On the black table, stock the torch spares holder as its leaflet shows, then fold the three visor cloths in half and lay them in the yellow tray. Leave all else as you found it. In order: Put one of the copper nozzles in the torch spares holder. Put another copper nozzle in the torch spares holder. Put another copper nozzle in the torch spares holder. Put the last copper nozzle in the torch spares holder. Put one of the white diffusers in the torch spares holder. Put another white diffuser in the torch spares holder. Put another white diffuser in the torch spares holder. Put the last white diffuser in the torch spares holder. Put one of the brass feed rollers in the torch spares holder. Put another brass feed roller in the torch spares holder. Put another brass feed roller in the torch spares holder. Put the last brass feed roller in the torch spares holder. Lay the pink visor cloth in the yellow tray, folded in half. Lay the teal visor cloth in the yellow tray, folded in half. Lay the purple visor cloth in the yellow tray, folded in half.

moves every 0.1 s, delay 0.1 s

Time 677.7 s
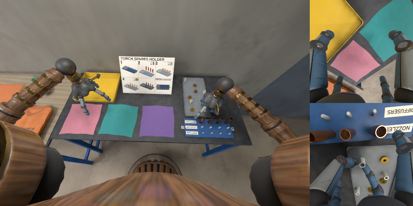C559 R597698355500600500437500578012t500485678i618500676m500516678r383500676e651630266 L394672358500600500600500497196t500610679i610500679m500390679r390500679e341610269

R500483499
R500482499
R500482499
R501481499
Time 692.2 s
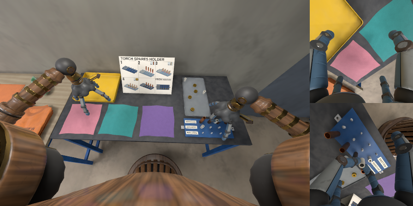C559 R601681323500600501401500490012t500484678i616500677m500517678r384500677e666607243 L394672359500600500600500497196t500610679i610500679m500390679r390500679e341610269

R501527498
R500525499
R500523499
R500517498
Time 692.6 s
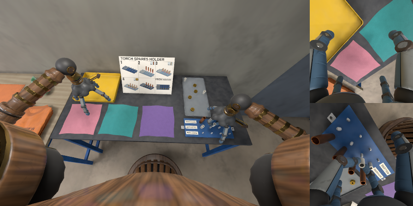C559 R601693322500600500401500490012t500484678i616500677m500517678r384500677e664612240 L394672358500600500600500497196t500610679i610500679m500390679r390500679e341610269

hold
R500501499
hold
hold
R500500500
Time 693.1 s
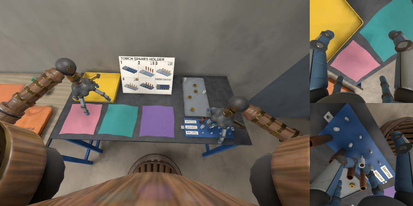C559 R602697322500600500401500490012t500484678i616500677m500517678r384500677e663614239 L394672359500600500600500497196t500610679i610500679m500390679r390500679e341610269

R500502500m500484491r501500500
R500503499
R500503499
R500504499
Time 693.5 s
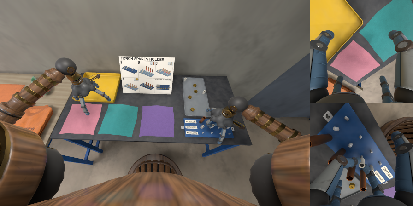C559 R601698322500600500401500490012t500484678i616500677m500517678r385500677e663614239 L394672358500600500600500497196t500610679i610500679m500390679r390500679e341610269

R500505499
R500505499
R500505499
R500505499
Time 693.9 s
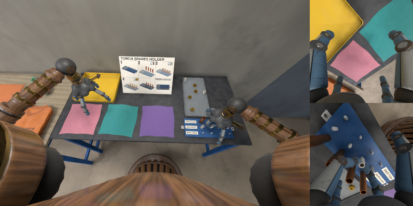C559 R601700323500600500401500490012t500484678i616500677m500517678r385500677e663615239 L394672358500600500600500497196t500610679i610500679m500390679r390500679e341610269

R500505499
R500505499
R500505499
R500504499
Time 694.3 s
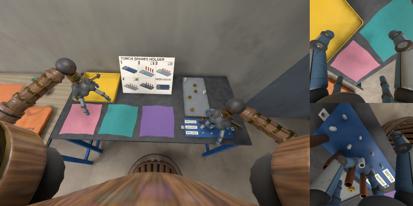C559 R601703323500600500401500490012t500484678i616500677m500517678r385500677e662616239 L394672358500600500600500497196t500610679i610500679m500390679r390500679e341610269

R500503499
hold
R501500499
hold
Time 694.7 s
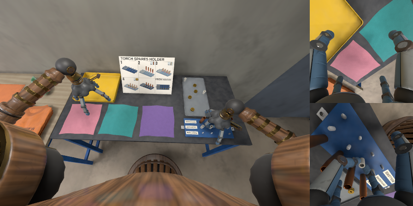C559 R601704323500600500401500490012t500485678i616500677m500517678r385500677e662616239 L394672358500600500600500497196t500610679i610500679m500390679r390500679e341610269

hold
R500500499t500509495m500488494
Rt500503498m500496498
Rt500499500m500501500
Rt500499500m500501500
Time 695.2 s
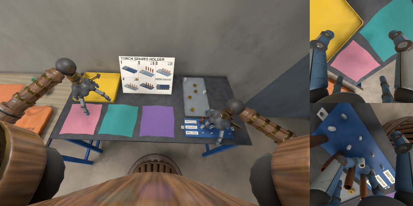C559 R602704323500600500401500490015t500483678i616500677m500518679r385500677e662616239 L394672359500600500600500497196t500610679i610500679m500390679r390500679e341610269

Rt500498500m500502500
Rt500498500m500502500
Rt500496500i502500499m500504500r498500499
Ri504500498m500503500r496500498
Rt500497500i516500491r483500491
Ri517500490r480500489
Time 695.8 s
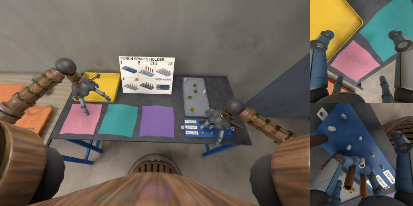C559 R601704323500600500401500490022t500479678i617500677m500521679r384500676e662616239 L394672358500600500600500497196t500610679i610500679m500390679r390500679e341610269

Ri516500490r483500490
Ri515500490r487500491
Ri512500491r489500492
Ri508500493
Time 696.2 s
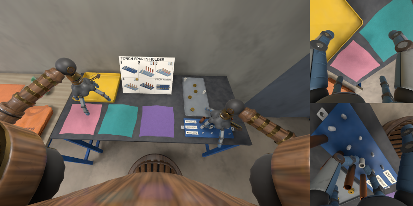C559 R601704323500600500401500490025t500478678i640500663m500522679r361500663e662616239 L394672358500600500600500497196t500610679i610500679m500390679r390500679e341610269

Ri504500496r495500496
R500498499t500497500m500503500
R500490499t500494500i502500499m500506500
R500482499
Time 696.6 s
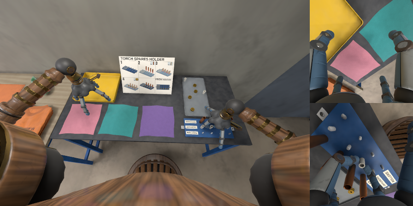C559 R601703322500600500401500490027t500476678i645500658m500523679r354500658e662616239 L394672358500600500600500497196t500610679i610500679m500390679r390500679e341610269

R500477499
R500474499
R500472499e504492503
R500472501
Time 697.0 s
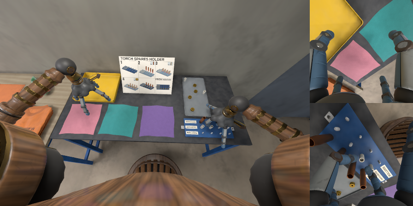C559 R602694322500600500400500490036t500472678i646500657m500528679r354500658e664612240 L394672358500600500600500497196t500610679i610500679m500390679r390500679e341610269

R501477511
R501484522
R502492530
R502496534
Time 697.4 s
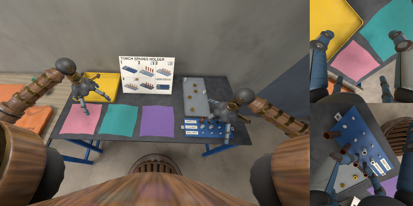C559 R602684329500600500401500490036t500472678i646500657m500528679r354500658e665609249 L394672359500600500600500497196t500610679i610500679m500390679r390500679e341610270

R502498535
R502499535
R502500535
R503499536
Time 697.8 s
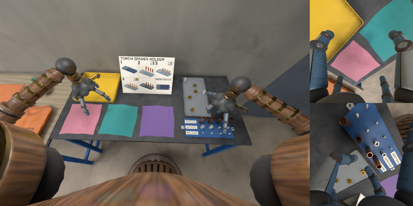C559 R603683343500600499401500490036t500472678i646500658m500528679r354500658e664609259 L394672358500600500600500497196t500610679i610500679m500390679r390500679e341610269

R503499537
R502499538
R502499538
R502500537
